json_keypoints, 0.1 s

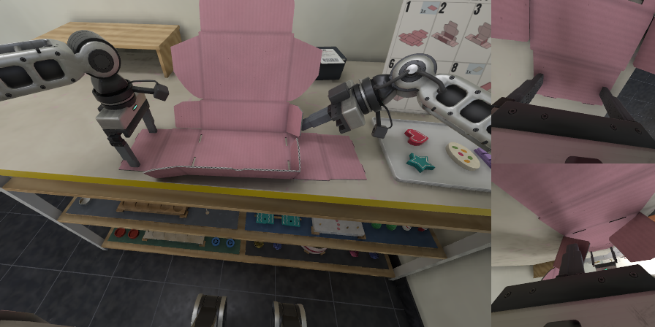R 511 -103 52, 12 75 -66, -99 16 0, 0. L 447 288 15, 0 0 -100, -100 -3 0, 108. Base. Head 5 50. Camera 116 6 362, 64 6 -76, 9 -100 0
{"right": {"points": [497.2, -192.1, 131.0, 521.2, -104.2, 52.3, 501.4, -101.0, 52.3]}, "left": {"points": [446.9, 288.1, 134.7, 383.2, 286.1, 14.7, 510.9, 290.3, 14.8]}, "base": [0.0, 0.0, 0.000], "head": [0.088, 0.872]}

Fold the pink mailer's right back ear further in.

{"right": {"points": [480.8, -160.1, 139.4, 513.4, -79.1, 56.5, 493.8, -73.7, 56.5]}, "left": {"points": [445.6, 288.3, 123.7, 382.0, 286.9, 3.6, 509.6, 290.9, 3.9]}, "base": [0.2, 0.0, 0.000], "head": [0.090, 0.870]}
